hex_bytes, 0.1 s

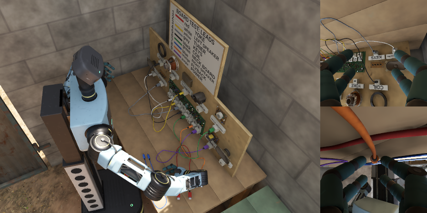R 25 1290 655, -78 53 34, -40 0 -92, 22, tips 19 -19 131, 19 19 131, -19 19 131, -19 -19 131. L -321 1131 1284, 74 67 6, -9 0 100, 65, tips 18 41 131, 19 -41 131, -19 -41 131, -19 41 131. Base. Camera 1318, 0 75 66, 100 0 0

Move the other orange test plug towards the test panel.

805803806800800800D1A8008267FC8007E47FF8007D680980081A804800800800800800800696800800800800800800800800800800800800800800800
